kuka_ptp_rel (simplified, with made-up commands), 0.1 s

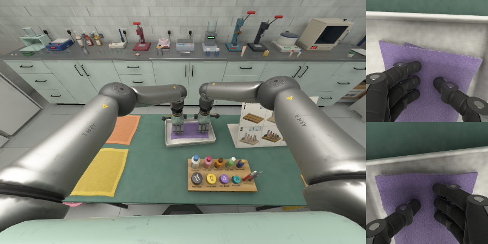R joints 91 13 -123 63 -60 15 -39, 628 -139 27, -1 0 -100, -100 -5 1, 18, tips 0 -18 145, 23 17 147, 0 17 147, -23 17 147. L joints 88 -4 -124 51 -62 20 -27, 623 18 27, -1 0 -100, 100 4 -1, 18, tips 0 18 145, 23 -17 146, 0 -17 147, -23 -17 146. Torso joints 783. Base. Camera 133 -2 686, 64 -2 -77, -2 -100 0

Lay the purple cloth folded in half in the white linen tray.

R: PTP_REL {A1 -0.10, A2 -0.38, A3 -0.11, A4 -0.79, A5 -0.03, A6 0.36, A7 -0.29}
R: GRIP(18.1)
L: PTP_REL {A1 -0.13, A2 -0.37, A3 -0.29, A4 -0.93, A5 0.00, A6 0.50, A7 -0.38}
L: GRIP(17.9)
